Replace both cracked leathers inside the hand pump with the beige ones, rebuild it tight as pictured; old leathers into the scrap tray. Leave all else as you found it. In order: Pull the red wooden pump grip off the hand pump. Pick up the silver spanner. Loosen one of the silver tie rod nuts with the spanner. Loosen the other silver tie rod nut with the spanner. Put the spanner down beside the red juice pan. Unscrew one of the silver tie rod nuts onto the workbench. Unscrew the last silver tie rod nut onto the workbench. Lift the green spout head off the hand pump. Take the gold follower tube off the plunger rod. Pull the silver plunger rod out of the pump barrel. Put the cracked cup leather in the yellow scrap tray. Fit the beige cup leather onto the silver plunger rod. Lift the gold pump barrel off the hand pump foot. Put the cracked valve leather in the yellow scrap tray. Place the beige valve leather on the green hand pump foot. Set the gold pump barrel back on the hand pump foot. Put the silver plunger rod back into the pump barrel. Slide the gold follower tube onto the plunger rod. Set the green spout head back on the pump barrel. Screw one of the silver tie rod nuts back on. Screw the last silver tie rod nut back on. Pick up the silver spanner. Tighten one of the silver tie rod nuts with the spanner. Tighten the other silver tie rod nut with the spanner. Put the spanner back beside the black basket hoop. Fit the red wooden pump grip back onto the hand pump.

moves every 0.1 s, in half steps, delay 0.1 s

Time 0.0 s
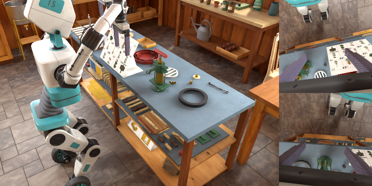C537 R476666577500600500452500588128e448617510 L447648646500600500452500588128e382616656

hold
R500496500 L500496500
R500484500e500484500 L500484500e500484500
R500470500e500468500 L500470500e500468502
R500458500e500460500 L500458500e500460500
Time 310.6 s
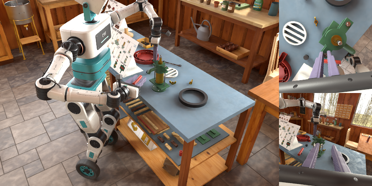C537 R503680524547514587588500453040e397658471 L530711632500600500456500410012e509636704

L500500500500614500500e500502502
L500500500500614500500
L500500500500614500500
L500500500500612502500
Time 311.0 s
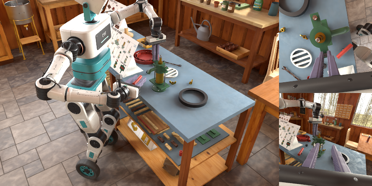C537 R503680524547514587588500453040e397658471 L530711632500600500406500466012e509637704

L500500500500612502500e500500502
L500500500500614502500
L500500500500614500500
L500500500500614500500
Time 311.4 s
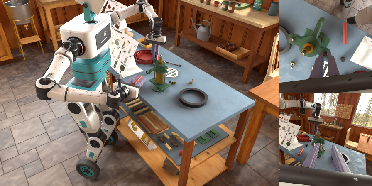C537 R503680524547514587588500453040e397658471 L530711632499600500420499560012e509639704

L500500500500614502500
L500500500500612502500e500500502
L500500500500612500500
L500500500500614500500
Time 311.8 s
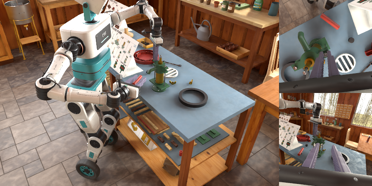C537 R503680524547514587588500453040e397658471 L530711632499600501494499600012e509640704

L500500500500614500500
L500500500500614500500e500502502
L500500500500606500510
L500500500500564500508
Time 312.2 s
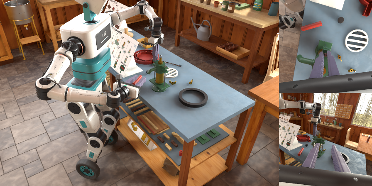C537 R503680524547514587588500453040e397658471 L530711632500600501572500569012e510641704

L500500500500522500500
hold
L500500500500492502500
L500500500500450500500
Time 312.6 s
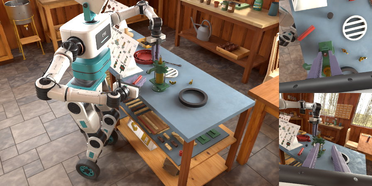C537 R503680524547514587588500453040e397658471 L530711632500600501584500555020e510641704

L500500500500408500500e498492502
L500500500500390500500
L500500500500386500500
L500500500500386500500
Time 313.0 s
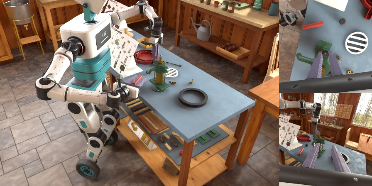C537 R503680524547514587588500453040e397658471 L530711632499600501530500595020e510640704

L500500500500386500500e498490500
L500500500500386500500
L500500498500388500500
L500500500500388500500
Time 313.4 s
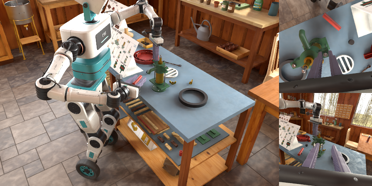C537 R503680524547514587588500453040e397658471 L530711632499600500446499584020e509639704

L500500500500386500500e498492500
L500500500500386500500
L500500500500388500500
L500500500500386500500e498492500
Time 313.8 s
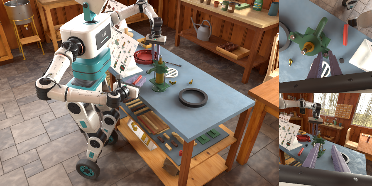C537 R503680524547514587588500453040e397658471 L530711632499600500401499513020e509638704

L500500500502386500500
L500498500502388500500
L500500500500388500500
L500500500500386498500e498490500
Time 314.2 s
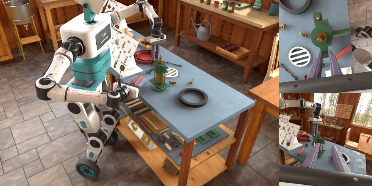C537 R503680524547514587588500453040e397658471 L530711632499600500426500432020e509637704

L500500500500386498500
L500500498500386500500
L500500500500386500500e501492494
L500500500502388500500
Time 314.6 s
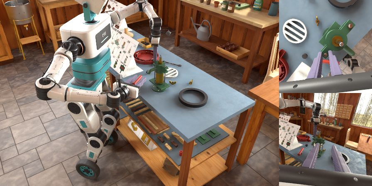C537 R503680524547514587588500453040e397658471 L530711632500600500494500400020e509636704

L500500500500388500500
L500500502500386500500e498490498
L500500502500394500480
L500500500500436500500
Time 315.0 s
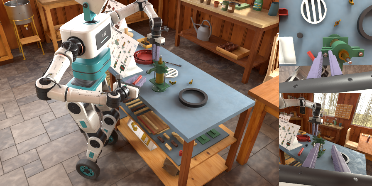C537 R503680525547514587588500453040e397658471 L530711632500600501579500439020e508633703

L500500500500478500500
hold
hold
hold
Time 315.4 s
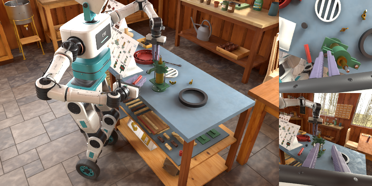C537 R503680524547514587588500453040e397658471 L530711632500600500589500455012e508633703

L500500500500508500500
L500500500500548500500
L500500500500592500500
L500500500500610500500e500502500
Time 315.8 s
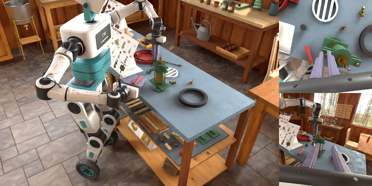C537 R503680524547514587588500453040e397658471 L530711632500600500575500433012e509634704

L500500500500612500500
L500500500500614500500
L500500500500614500500
L500500500500614500500e500502502
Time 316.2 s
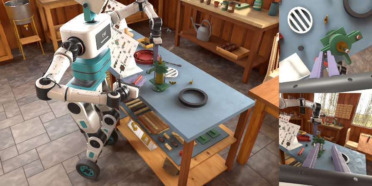C537 R503680524547514587588500453040e397658471 L530711632500600500497500400012e509636704

L500500500500614502500
L500500500500612502500
L500500500500612500500
L500500500498614500500e500504500
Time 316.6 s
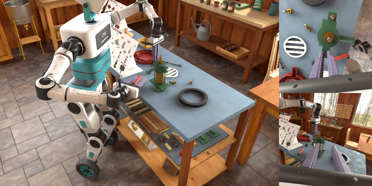C537 R503680524547514587588500453040e397658471 L530711632500600501422500438012e509637704

L500500500498614500500
L500500500500614500500
L500500500500614500500
L500500500500612502500e500500502
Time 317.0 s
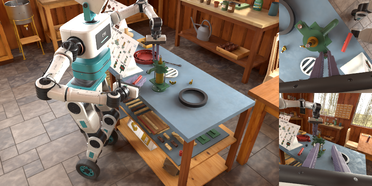C537 R503680524547514587588500453040e397658471 L530711632500600500402500520012e509639704

L500500500500612502500
L500500500500614500500
L500500500500614500500
L500500500500612500500e500502502
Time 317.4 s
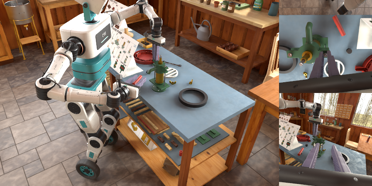C537 R503680525547514587588500453040e397658471 L530711632499600500452499588012e510640704

L500500500500604500500
L500500500500566500500
hold
L500500500500504500500
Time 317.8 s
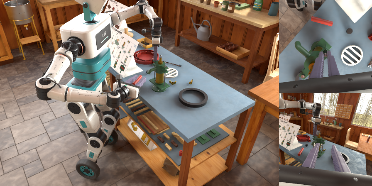C537 R503680525547514587588500453040e397658471 L530711632499600501512499599012e510640704

hold
hold
L500500500500500500514
hold
hold
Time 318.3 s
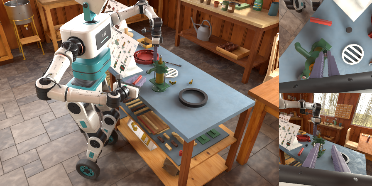C537 R503680524547514587588500453040e397658471 L530711632499600501512499599012e510640704

hold
hold
hold
L500494500
L503464506
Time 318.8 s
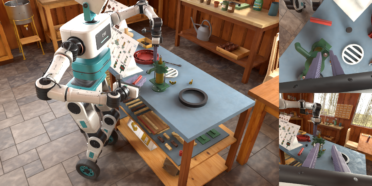C537 R503680524547514587588500453040e397658471 L530711632499600501512499599026e509640704

L507436515500494500514
L513454531498470498500
L523492550496442496500
L533530572494422495500e458518556
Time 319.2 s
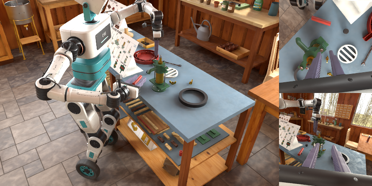C537 R503680524547514587588500453040e397658471 L533702639502600499489501599038e505639710

L540556586492412495500e447528565
L541566590493408493500e446536561
L541570592490408495500e444538555
L543568593488408495500e445532547
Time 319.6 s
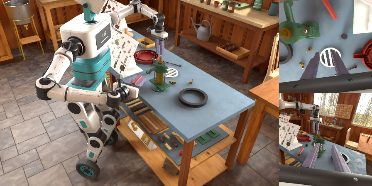C537 R503680524547514587588500453040e397658471 L542716659507600495428508569040e493646723

L543568593488408495500e448526539
L543568593486408497500e455522532
L543568593484408498500
L543566593482408498500
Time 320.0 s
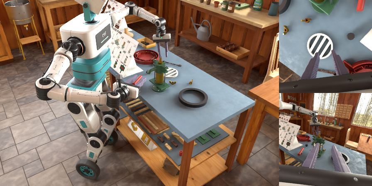C537 R503680524547514587588500453040e397658471 L551731680513599492401514503040e483651730

L541568592482410498500
L541568592480410498500
L543568591478410500500
L543566591476410502500
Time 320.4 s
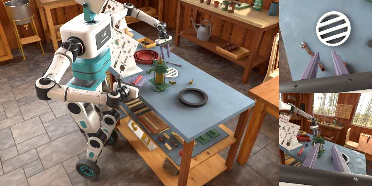C537 R503680524547514587588500453040e397658471 L560747701520597489423508437040e481654731

L542562584478416500500
L527538551486448499500
L511510515
hold
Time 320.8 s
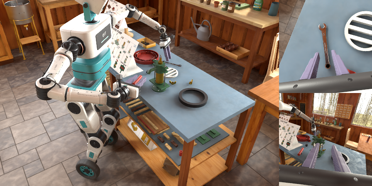C537 R503680525547514587588500453040e397658471 L566755713525596487455499411040e483655730

hold
hold
L500500498500500500500
L500512498
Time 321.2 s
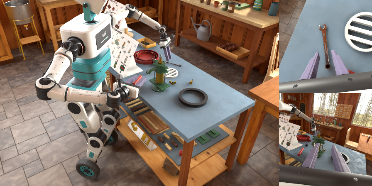C537 R503680524547514587588500453040e397658471 L566755713525596487454500411040e483655730

L498534496
L498542496e523504488
L500532496
L502514498
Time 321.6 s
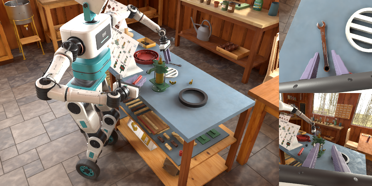C537 R503680525547514587588500453040e397658471 L566762712525596487454500411040e487656728

L498506500
hold
L500502500502502500460
hold
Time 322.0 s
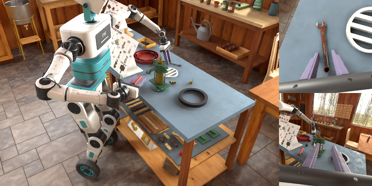C537 R503680524547514587588500453040e397658471 L566763712525596487454500411040e487656728

L500502500500500500500
hold
hold
hold
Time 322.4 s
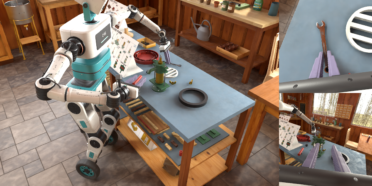C537 R503680524547514587588500453040e397658471 L566763712525596488454501411012e487656728

hold
hold
L496458496
L491416489500502500500
L482402476500512500500
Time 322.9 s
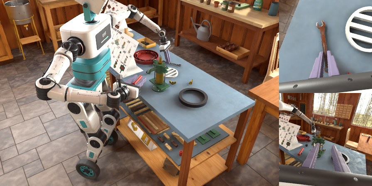C537 R503680525547514587588500453040e397658471 L565757711525596488454501411012e482654731

L469410463500522502500
L457418446502530504500
L448424433502538504500
L443426428502540502500
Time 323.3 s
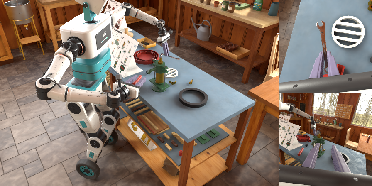C537 R503680525547514587588500453040e397658471 L557737702521597485438501421012e473653735

L441426426500540502500
L441424424498540502500
L441424424498540502500
L441424426498540502500
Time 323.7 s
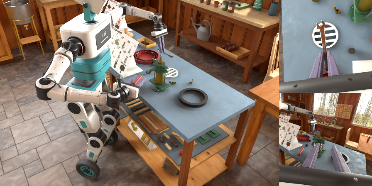C537 R503680525547514587588500453040e397658471 L545721685515597480418501443012e469653736

L441426426498540502500
L443430426498542502500
L444438430496540502500
L453458441496534502500
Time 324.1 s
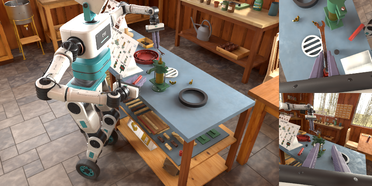C537 R503680525547514587588500453040e397658471 L534707672509597476406501467012e471652736

L462480454496526500500
L477508468496516500500
L488526483
L495520493
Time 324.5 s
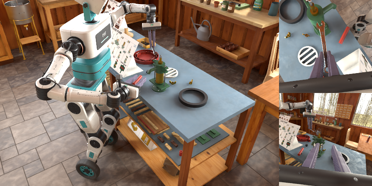C537 R503680524547514587588500453040e397658471 L525703661504596472401501487012e473651735

hold
hold
L497524506
L495544510500502500500
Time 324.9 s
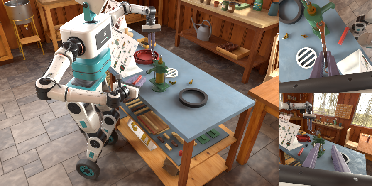C537 R503680524547514587588500453040e397658471 L525705661504596472401501487012e472652735

L498532498
L506508484
L508500479
L508500479
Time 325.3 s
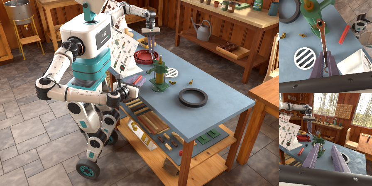C537 R503680525547514587588500453040e397658471 L525711659504596472401500488012e474652734

hold
L502498496500500500500
hold
hold
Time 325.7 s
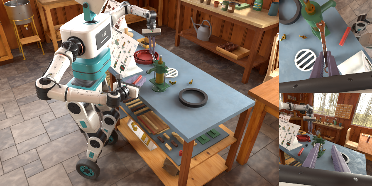C537 R503680525547514587588500453040e397658471 L526711658503596473401500488012e476651734

L520498496498520500500
L541498496498542500500
L549500493500550498500
L547500489498548498500
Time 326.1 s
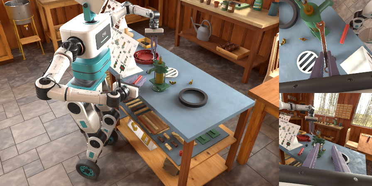C537 R503680525547514587588500453040e397658471 L530711658498596472400499504012e480651731

L546500482498548498500
L546498478498548496500
L543498474498548496500
L541498470498548498500
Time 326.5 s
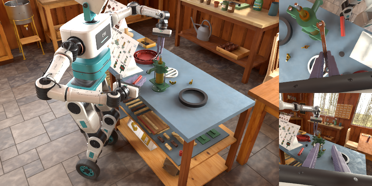C537 R503680525547514587588500453040e397658471 L541711656486596476411499545012e496649721

L540500466498548498500e556490443
L536500461498548498500
L532498457498548496500
L529498455496548498500
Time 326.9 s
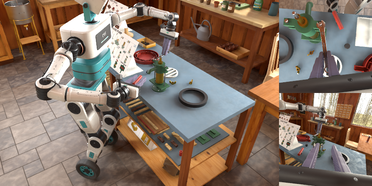C537 R503680525547514587588500453040e397658471 L548711651479596482431498572012e505648711

L525500452496548498500
L521498448496548498500
L515500445496550498500
L509500445496548498500
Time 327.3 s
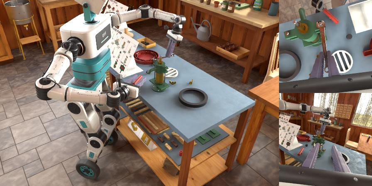C537 R503680525547514587588500453040e397658471 L554711641473596492467498594012e516648694

L505500448496542500500
L501500452496538500500
L497498451494536499500
L494498455494534499500
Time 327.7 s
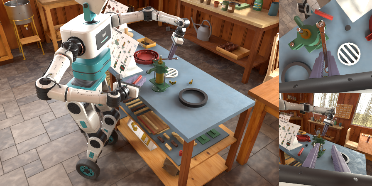C537 R503680525547514587588500453040e397658471 L555711634472596501495498600012e519647685

L494500463494524499500
L494500477
L494500495496496502500
L497500508496488502500
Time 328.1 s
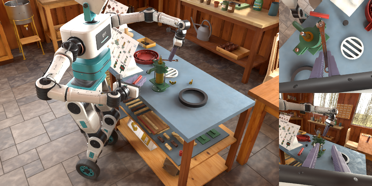C537 R503680525547514587588500453040e397658471 L555711630473596505513498599012e521647680

L497498510
hold
hold
hold
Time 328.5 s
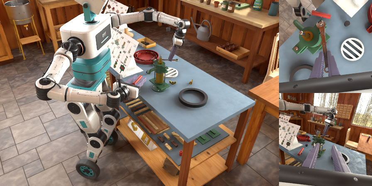C537 R503680524547514587588500453040e397658471 L555711631473596502508500600012e520648682

L516500506500498502500
L533496509
L533480509
L524460506500500498500
